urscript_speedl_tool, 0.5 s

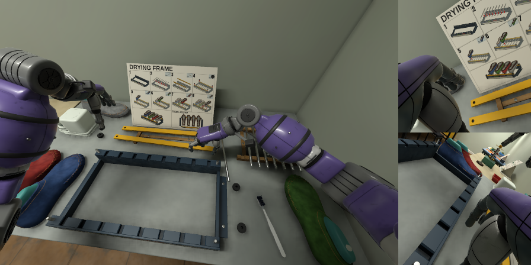R 11 465 313, -23 97 -1, -97 -23 -2, 49, tips 15 1 125, 15 87 122, 6 44 74, -10 40 66. L -310 322 368, 0 100 0, 13 0 -99, 96, tips 15 12 123, 21 -106 124, 4 -106 125, -12 -107 122. Base. Head -7 49. Camera 551, 0 75 66, 100 0 0

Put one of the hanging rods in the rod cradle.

speedl(in_tool([-0.057, -0.180, 0.053, 0.38, -0.01, -0.01]), a=5) # right
rq_move(197) # right
set_thumb([0.004, 0.035, -0.035]) # right
set_index([0.004, -0.036, -0.020]) # right
set_middle([0.000, 0.000, 0.000]) # right
set_ring([0.000, 0.000, 0.000]) # right
speedl(in_tool([0.000, 0.000, 0.000, 0.00, 0.00, 0.00]), a=5) # left
rq_move(0) # left
set_thumb([0.000, 0.000, 0.000]) # left
set_index([0.000, 0.000, 0.000]) # left
set_middle([0.000, 0.000, 0.000]) # left
set_ring([0.000, 0.000, 0.000]) # left
set_base([0.000, 0.000, 0.000])
set_head([0.00, 0.00])
